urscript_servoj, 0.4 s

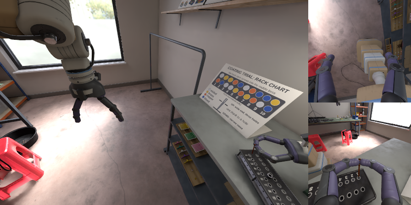R joints 101 92 -129 90 -10 62 143, 359 -408 931, 40 87 -29, 91 -41 0, 0, tips 0 -9 130, 0 8 131. L joints 140 13 -122 92 -71 46 -107, 400 177 1058, 0 0 -100, 0 -100 0, 126, tips 0 75 146, 0 -74 147. Torso joints 450. Base. Head -2 36. Camera 112 -5 1335, 81 -2 -59, -3 -100 0
servoj([1.7688, 1.6141, -2.2584, 1.5638, -0.1732, 1.0904, 2.4925]) # right
rq_move(255) # right
set_thumb([0.000, -0.009, 0.130]) # right
set_index([0.000, 0.008, 0.131]) # right
servoj([2.4482, 0.2354, -2.1220, 1.6106, -1.2351, 0.7993, -1.8611]) # left
rq_move(0) # left
set_thumb([0.000, 0.075, 0.146]) # left
set_index([0.000, -0.074, 0.147]) # left
set_torso([0.450])
set_base([0.000, 0.000, 0.0000])
set_head([-0.0320, 0.6309])

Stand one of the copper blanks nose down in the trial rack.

servoj([1.7644, 1.6065, -2.2482, 1.5776, -0.2117, 1.0509, 2.4728]) # right
set_thumb([0.000, -0.004, 0.127]) # right
set_index([0.000, 0.000, 0.126]) # right
set_base([0.000, 0.000, 0.0001])
